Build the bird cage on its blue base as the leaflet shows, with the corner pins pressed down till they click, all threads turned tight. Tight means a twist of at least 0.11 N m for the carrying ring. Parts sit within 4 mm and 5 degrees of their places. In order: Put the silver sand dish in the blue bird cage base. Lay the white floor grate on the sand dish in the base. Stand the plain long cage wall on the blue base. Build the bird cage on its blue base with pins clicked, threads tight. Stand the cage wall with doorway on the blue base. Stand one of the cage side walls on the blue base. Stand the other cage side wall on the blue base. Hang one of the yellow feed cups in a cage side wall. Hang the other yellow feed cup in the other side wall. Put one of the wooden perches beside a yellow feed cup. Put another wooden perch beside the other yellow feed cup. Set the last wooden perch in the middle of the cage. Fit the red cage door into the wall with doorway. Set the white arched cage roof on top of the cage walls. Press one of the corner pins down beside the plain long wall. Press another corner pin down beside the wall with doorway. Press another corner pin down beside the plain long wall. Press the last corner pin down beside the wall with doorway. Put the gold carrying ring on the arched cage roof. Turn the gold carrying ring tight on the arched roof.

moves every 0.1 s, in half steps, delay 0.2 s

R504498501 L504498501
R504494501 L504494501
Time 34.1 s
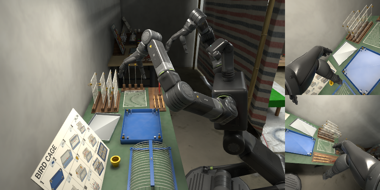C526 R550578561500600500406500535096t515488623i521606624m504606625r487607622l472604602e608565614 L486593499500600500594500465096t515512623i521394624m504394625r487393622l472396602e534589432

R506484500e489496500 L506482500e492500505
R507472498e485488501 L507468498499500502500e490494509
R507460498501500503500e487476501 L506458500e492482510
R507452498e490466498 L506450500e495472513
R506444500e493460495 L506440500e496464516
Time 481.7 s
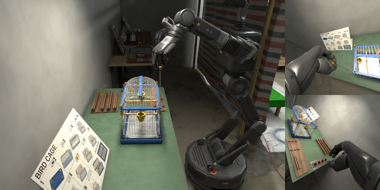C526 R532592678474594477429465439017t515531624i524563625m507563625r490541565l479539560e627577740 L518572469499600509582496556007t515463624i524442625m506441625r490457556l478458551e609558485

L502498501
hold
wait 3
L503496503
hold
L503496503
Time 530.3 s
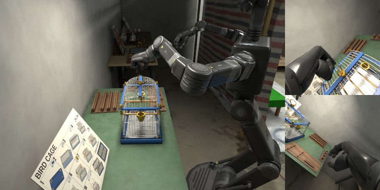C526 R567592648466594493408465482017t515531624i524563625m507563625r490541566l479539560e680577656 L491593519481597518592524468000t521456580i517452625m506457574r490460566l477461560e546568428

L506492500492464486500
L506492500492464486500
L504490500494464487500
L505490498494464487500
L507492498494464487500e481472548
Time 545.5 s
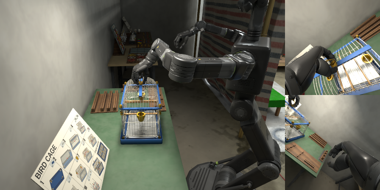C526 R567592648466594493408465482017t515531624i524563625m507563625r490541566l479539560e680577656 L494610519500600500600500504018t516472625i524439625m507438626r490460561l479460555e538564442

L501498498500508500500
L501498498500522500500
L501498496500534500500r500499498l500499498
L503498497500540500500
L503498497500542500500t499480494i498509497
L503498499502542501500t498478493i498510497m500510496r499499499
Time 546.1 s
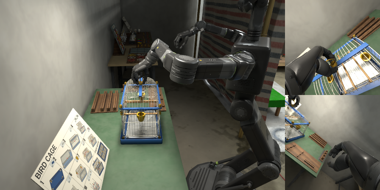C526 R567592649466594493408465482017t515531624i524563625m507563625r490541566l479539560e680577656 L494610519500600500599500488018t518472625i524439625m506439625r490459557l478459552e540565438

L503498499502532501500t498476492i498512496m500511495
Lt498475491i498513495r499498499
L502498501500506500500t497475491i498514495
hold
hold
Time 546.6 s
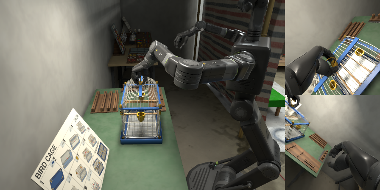C526 R567592648466594493408465482017t515531624i524563625m507563625r490541566l479539560e680577656 L494610518500600500594500465017t519471625i524438626m506440625r490458556l478458551e542567434

Lt497481494i498510497m500508497
Lt499494498i499503499m500503499
Lt500501500i500499500m500499500
Lt500501500i500499500m500499500
Lt499501500i500498500m500498500
Lt499502500i500498500m500498500
Lt499505500i500494500m500493500r500501501l500501501
Lt498510499i500489499m500486499l500500503
Lt497513499i499486499m500483499r500502506l501502505
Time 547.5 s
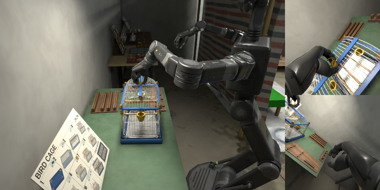C526 R567592648466594493408465482017t515531624i524563625m507563625r490541566l479539560e680577656 L494610519500600500593500464022t519474625i525436626m506437626r490457556l478458551e542567434

Lt497508500i499490500m500489500r500501504l500501503
Lr500502507l501502505
hold
L501492498m500501500r500501504
L501462498r500500502l500500502
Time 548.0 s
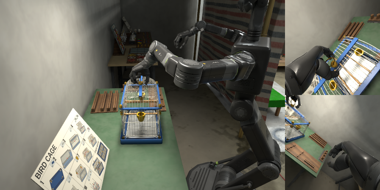C526 R567592648466594493408465482017t515531624i524563625m507563625r490541566l479539560e680577656 L494610519500600500593500464051t516486624i524421626m506420625r490460563l478461557e542567434

L503430499e500474506
L503408497e502464507
L505406491t500503500i500497500m500497500
L513416473t500508500i500492500m500492500l501500500
L519428452t500513500i500487500m500486500
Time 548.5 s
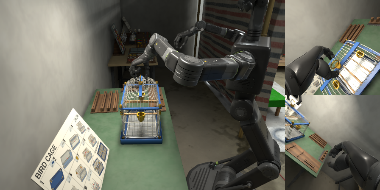C526 R567592648466594493408465482017t515531624i524563625m507563625r490541566l479539560e680577656 L494596518500600500593500464050t515486625i524421626m506421625r490460566l478461560e542561435

L526440433t500517500i500484500m500483500
L530448424t500518499i500483499m500483500
L530454422t500514498i500487499m500486500
L528458427m500492500
L520472454i500498499
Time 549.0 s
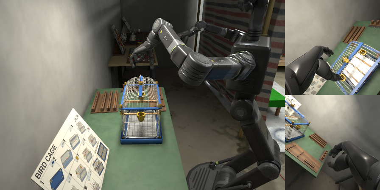C526 R567592648466594493408465482017t515531624i524563625m507563625r490541566l479539560e680577656 L500581505500600501593501464094t515508624i524399625m506399626r490460566l479461560e549561425

L510488480
hold
hold
hold
hold
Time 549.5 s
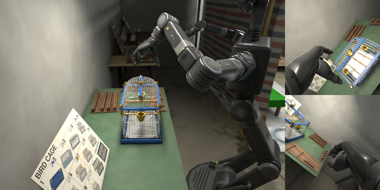C526 R567592648466594493408465482017t515531624i524563625m507563625r490541566l479539560e680577656 L503576497500600501593501464096t515512623i523399626m506394626r490460566l479461560e552562422

hold
hold
hold
L500498500
hold
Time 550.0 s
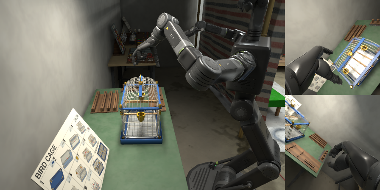C526 R567592648466594493408465482017t515531624i524563625m507563625r490541566l479539560e680577656 L503576497500600500593500464096t515512623i523399626m506394626r490460566l479461560e552562422

hold
hold
hold
hold
hold
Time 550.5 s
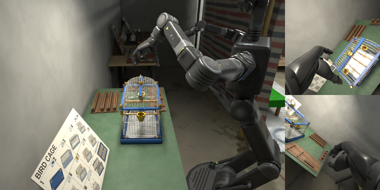C526 R567592648466594493408465482017t515531624i524563625m507563625r490541566l479539560e680577656 L503576497500600500593500464096t515512623i523399626m506394626r490460566l479461560e552562422

done
